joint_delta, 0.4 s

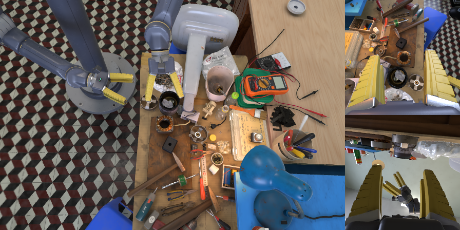R joints -11 9 -13 87 -53 20 -134, 512 -123 91, 89 46 -9, -46 89 0, 93. L joints 83 6 -131 82 20 -32 -69, 686 -98 207, 55 -49 -68, -66 -75 0, 100. Camera 894 -395 952, -17 33 -93, 78 62 7

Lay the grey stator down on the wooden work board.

done
